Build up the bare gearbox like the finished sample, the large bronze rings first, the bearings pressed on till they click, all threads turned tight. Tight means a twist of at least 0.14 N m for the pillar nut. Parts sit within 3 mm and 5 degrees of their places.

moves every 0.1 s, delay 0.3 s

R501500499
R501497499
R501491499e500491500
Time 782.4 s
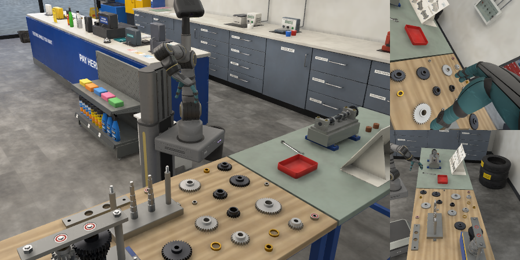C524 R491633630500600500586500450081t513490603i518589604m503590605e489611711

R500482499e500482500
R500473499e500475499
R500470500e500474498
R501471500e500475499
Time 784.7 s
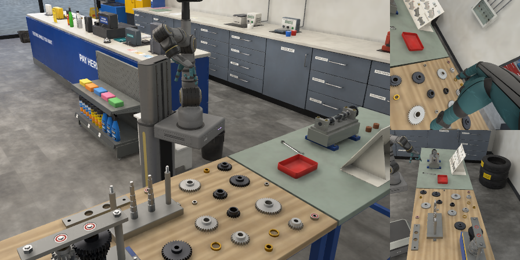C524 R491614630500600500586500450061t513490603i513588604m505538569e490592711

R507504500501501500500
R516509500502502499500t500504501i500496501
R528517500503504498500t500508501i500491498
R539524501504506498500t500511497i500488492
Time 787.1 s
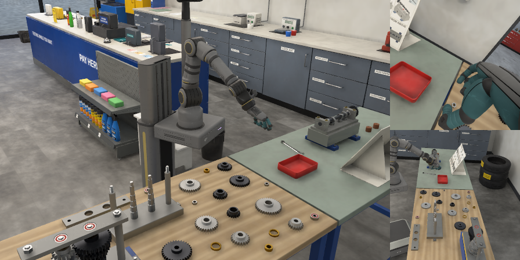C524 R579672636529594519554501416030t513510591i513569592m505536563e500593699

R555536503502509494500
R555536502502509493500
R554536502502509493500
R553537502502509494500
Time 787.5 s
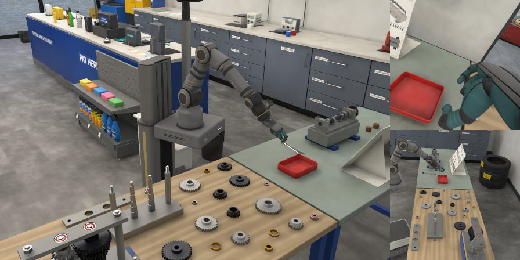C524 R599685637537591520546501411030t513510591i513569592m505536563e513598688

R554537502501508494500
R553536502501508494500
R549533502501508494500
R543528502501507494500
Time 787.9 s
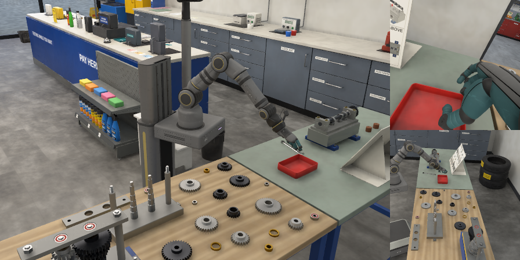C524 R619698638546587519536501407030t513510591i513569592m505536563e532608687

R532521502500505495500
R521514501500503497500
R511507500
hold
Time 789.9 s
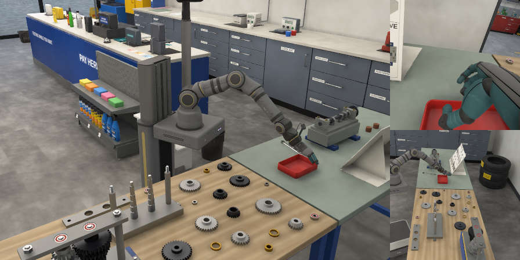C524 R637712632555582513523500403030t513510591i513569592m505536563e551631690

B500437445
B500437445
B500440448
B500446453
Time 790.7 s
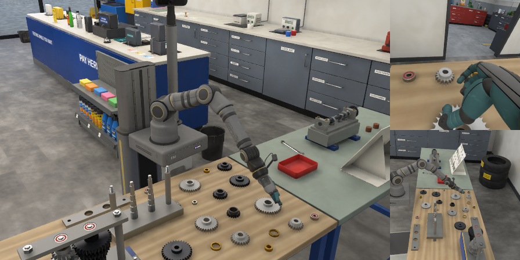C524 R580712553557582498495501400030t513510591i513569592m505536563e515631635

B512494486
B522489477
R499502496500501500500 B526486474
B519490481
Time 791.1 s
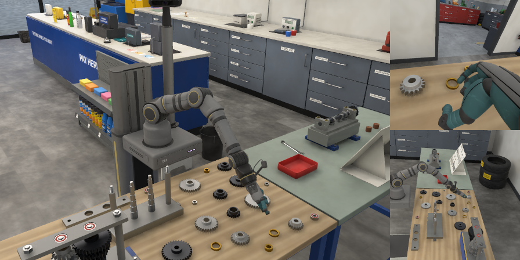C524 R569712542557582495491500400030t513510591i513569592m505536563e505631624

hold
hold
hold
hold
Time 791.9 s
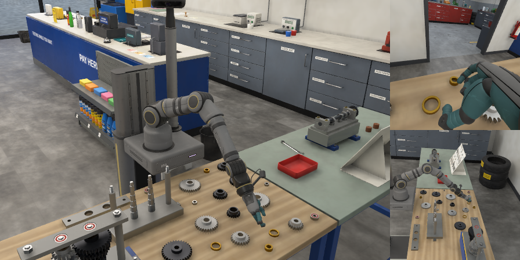C524 R563712525556582491484500401030t513510591i513569592m505536563e505631611

R504508500
R509516501
R513522502
R515524502
R515524500
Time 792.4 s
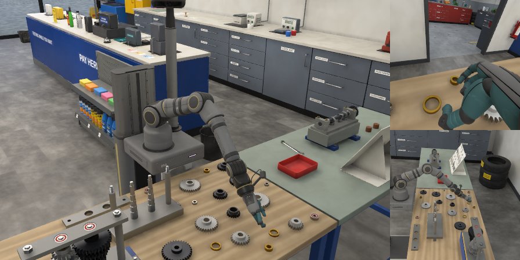C524 R564713525556582491484500401030t513510591i513569592m505536563e506632611

R513522500500499500500
R511519499
R508513499
R506509500
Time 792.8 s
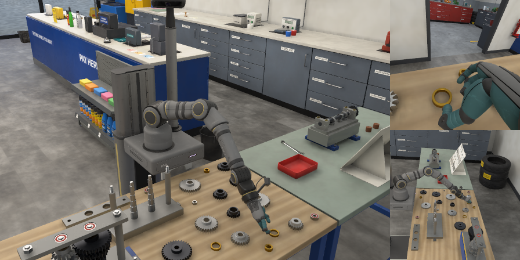C524 R569722526556582491484500401030t513510591i513569592m505536563e510641611

hold
hold
Ri499500500
hold
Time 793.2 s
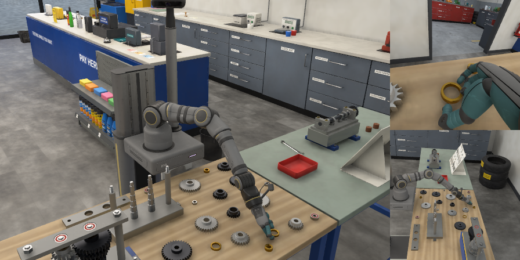C524 R572727525556582491485500401030t513510591i513569591m505536563e512648612

Rt499499500
hold
R500503499
Rt500502500i500497500
R500502499t500505500i500495500
hold
Rt500505500i500495501
Ri500495501
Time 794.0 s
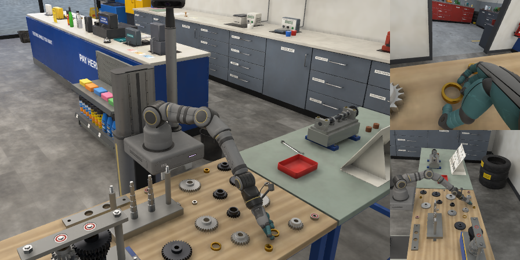C524 R572727525557582491485500401029t513511591i513568591m505536563e512649612

hold
Rt500502500i500501500
Rt500499500i500499500
Rt500501500i501496499m500500498
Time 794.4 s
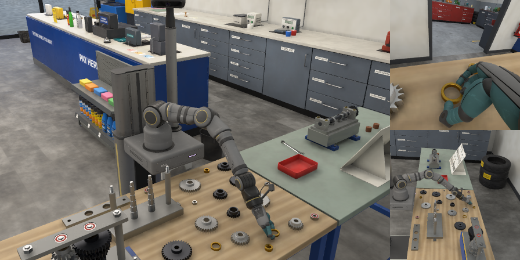C524 R573727525556582491485500401021t513516591i513563592m505536562e512649612

Rt500501499m500500497
Rt500503499i501495499
R499500500t500504499i500495499m500500497
R499498500m500500497
R498494499
R495490499t500502500i501497500m500500497
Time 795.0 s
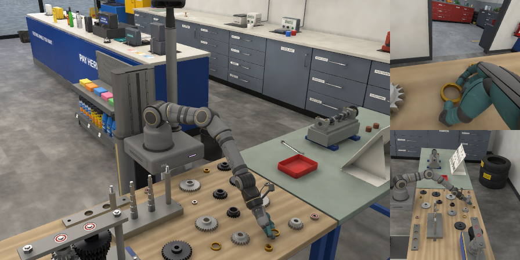C524 R573727525557582491485500401020t514516590i514561591m505536560e512649612

R487483499500502499500t500501500
R477479499m500500499
R464474499500504500500i500497499m500500501
R455470500500504500500
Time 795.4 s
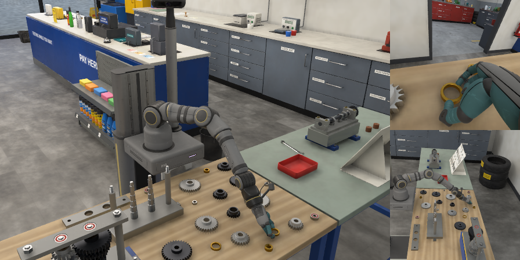C524 R572726525556582491485500401020t514516591i514561592m505537557e512647612

R449468501500505500500
R446467501501505500500t500502499
R444467500501505501500i501496499
R444466500501505501500t500503499m500500499
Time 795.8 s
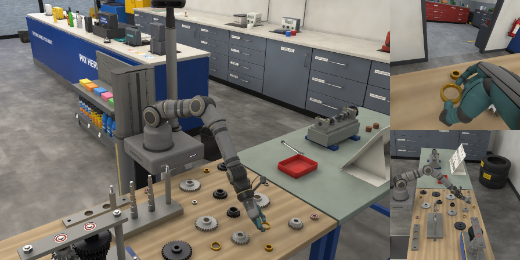C524 R561717525556582488480500402020t514516591i514561592m505537557e506633610

R444466499500505500500i501495499m500501498
R444467499500505500500
R444467499501505500500
R444467499501505500500
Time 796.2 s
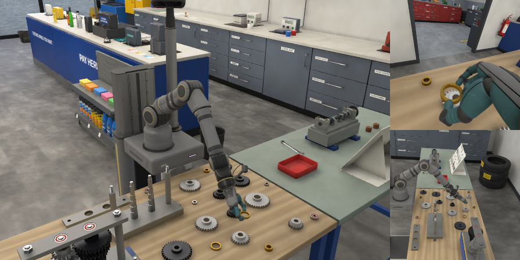C524 R542705525556582485474500403020t514516591i514561592m505537557e493617610

R444467500501505500500
R443467499500505501500
R444467499500505501500
R444467499500505500500
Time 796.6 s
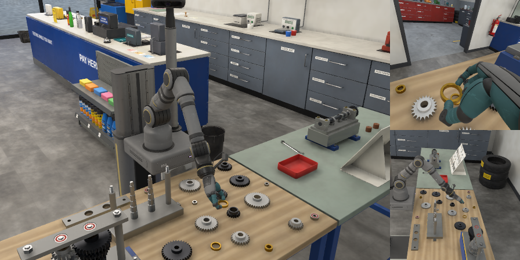C524 R522693525555582482468500405020t514516591i514561592m505538555e479606613

R444467499501505500500
R444467499501505500500i500496498
R445467499500505500500t500501499i500497499
R445467500500505500500m500499501
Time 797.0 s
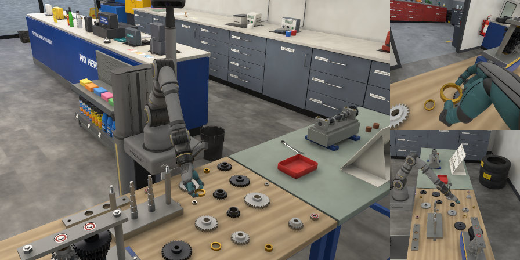C524 R502681524553582478462500407020t514516591i514561592m505538555e467598620

R445469501500505500500
R446473503501505500500m500499502
R448485507500505500500
R450498513500504500500
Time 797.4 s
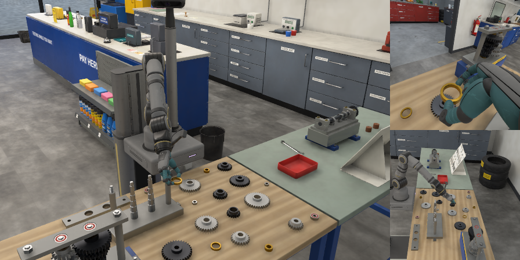C524 R482669524552582475456500410020t514516591i514561592m505537555e457595628

R453513521500504500500
R455523525
R459529527500503501500
R463528525
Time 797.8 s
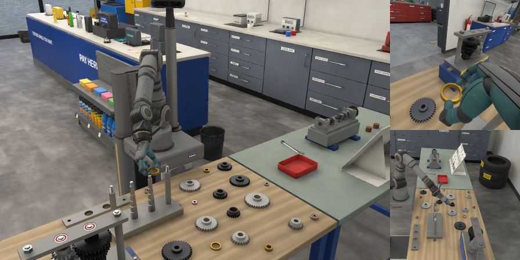C524 R463663526550582472451500413020t514516591i514561592m505536557e454593634

R473522520500502501500t500502500
R481515513i501496499m500501499
R491508506t500503499
Rt500502499
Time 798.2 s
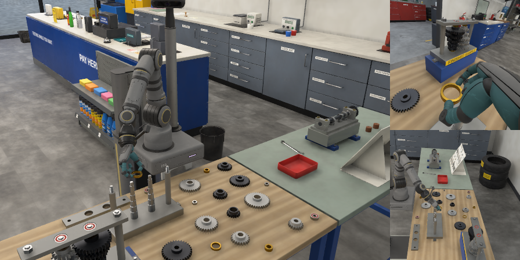C524 R447672536549582470448500415020t514516590i514561592m505536557e453593637

Ri500497499
R500500500m500500501
hold
hold
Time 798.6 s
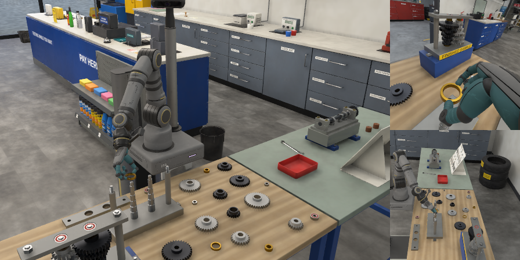C524 R442676539549582469447500415020t514516591i514561592m505537556e452593636

R500502499
R500505499
R501511500
R501516500
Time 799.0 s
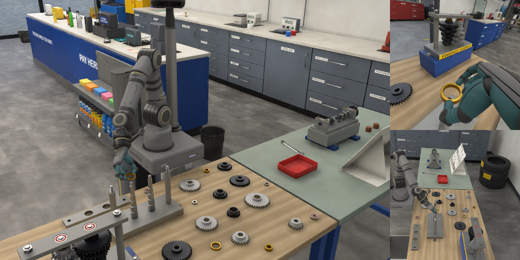C524 R442676539548582469447500415020t514516591i514561592m505537557e452593636

R501522500
R501528500
R500533500
R500537499
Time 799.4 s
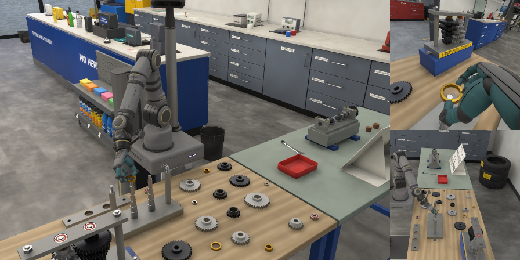C524 R442679539548582469447500415020t514516591i514561592m505537557e451593635

R500539499
R500540500
R500540500
R500538500
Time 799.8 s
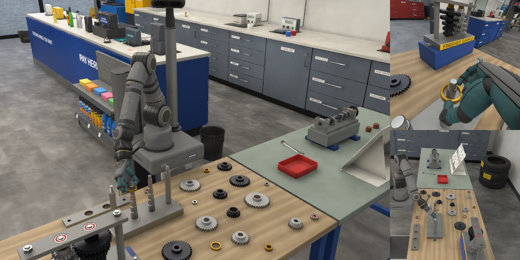C524 R442690539549582470447500415020t514516591i514561592m505537557e447596627

R500534499
R500529500
R500522500
R500518500
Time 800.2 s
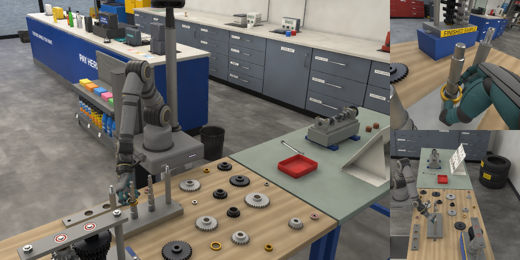C524 R443705539549582470447500415020t514516591i514561592m505537557e443601616

R500515500
R500513500
R500512500
R500511500
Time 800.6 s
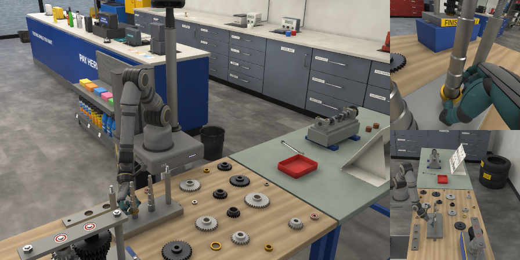C524 R442714539549582470447500415020t514516591i514561592m505537557e441606609

R500508499
R500506499
hold
hold
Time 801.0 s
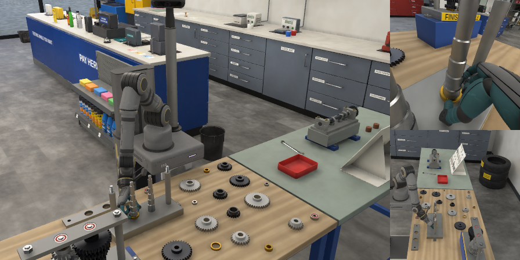C524 R442719539548582469447500415020t514516591i514561592m505537557e440610605

hold
Rt499501500i500498500
Rt499500500i500500501
Rt500499500i500501500
Rt500498500i500502500
Rt499497500i499503500
Rt499496500i499504500
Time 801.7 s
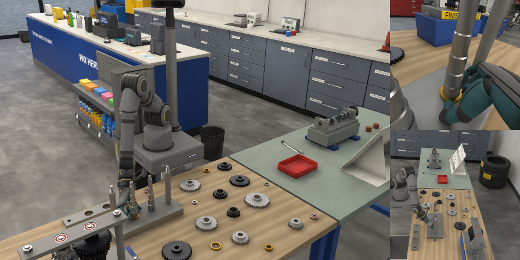C524 R442720539548582469447499415020t514516591i514561591m505537557e440610604

Rt498493501i498509501m500500502
Rt497493501i498510501m500499504
Rt497493501i499510501
Rt496495500m500500503
R500501501i499505500m500500502
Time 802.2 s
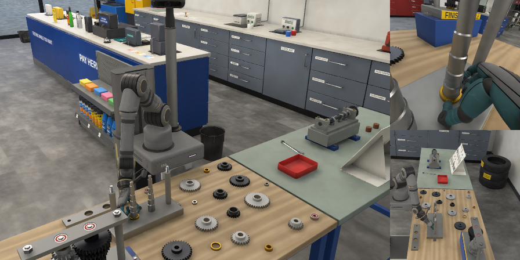C524 R442720539548582469447499415025t515513590i514564591m505537557e440610604

R499498502t496496499
R494491505i499501500
R488481508t496498499i500498500e495486520
R482469512t500502499i500496500
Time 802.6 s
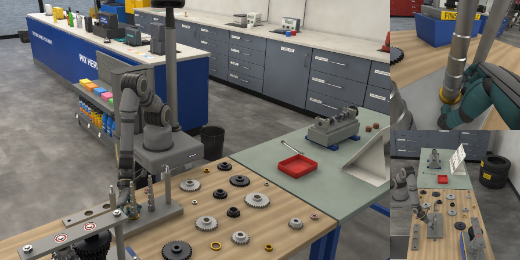C524 R442719539548582469447499415033t514509591i513572591m505537561e440610604

R476459515t502503499i501496500
R473452517t503503500
R471449518
R473449514i500499500
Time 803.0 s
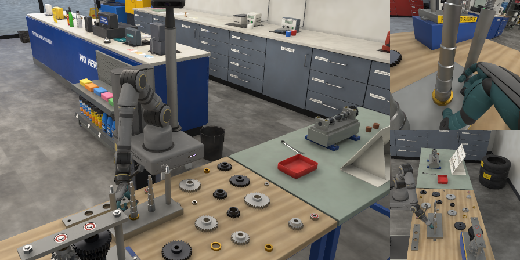C524 R438714542548582469447500415035t510506591i512572591m505536562e439606610

R477449507
R484449494
R493450482
R500450471
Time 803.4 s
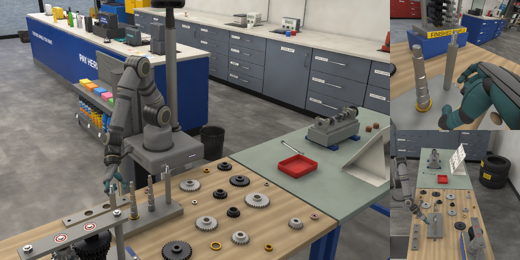C524 R428696548548582469447499415031t513509591i513570591m505536562e442597626

R505450464
R506450461
R507451460
R510456462
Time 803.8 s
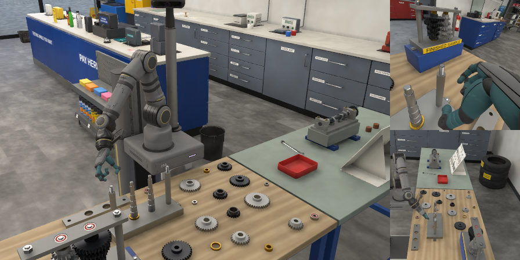C524 R424678543548582469447499415031t513509591i513569591m505536562e448594634

R515466466500501499500
R523482472
R532501479500502500500
R541518485500502500500
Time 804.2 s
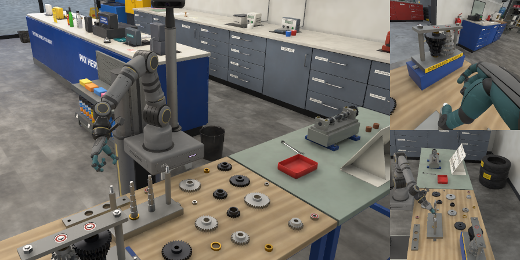C524 R427660529548582470447500415031t513509591i513569591m505536562e449594632

R547530490500503500500
R550536492
R550539494500503500500
R550539494
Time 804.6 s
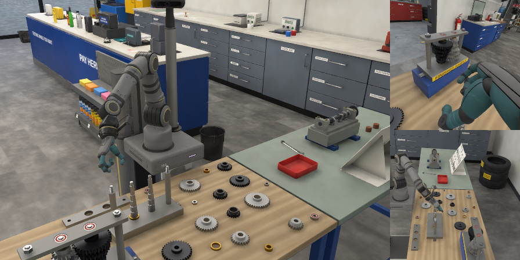C524 R437658521548582469446500416031t513509591i513569591m505536562e450595629

R550539494500503500500
R551539493500503500500
R551539493
R550539493500503500500
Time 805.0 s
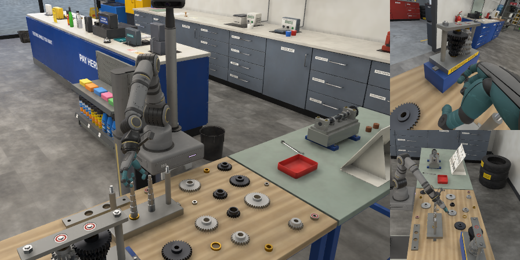C524 R455671519547582468443500418031t513509591i513569591m505536562e452596625

R550539494
R550538494499503500500
R550539494
R550538493500503500500
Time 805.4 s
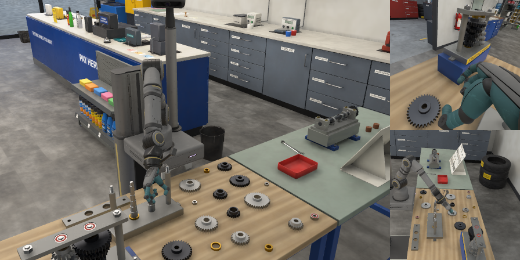C524 R473686516546582466440501420031t513509591i513569591m505536562e458600615

R550539494500503500500
R548537494
R544534495500502500500
R536527495500502500500e519526484
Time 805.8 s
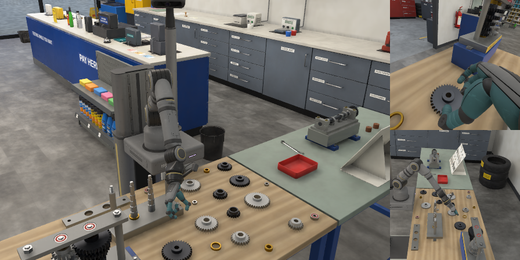C524 R491700514545582464438500422031t513509591i513569591m505536562e467608605

R526520497
R516512498
hold
hold
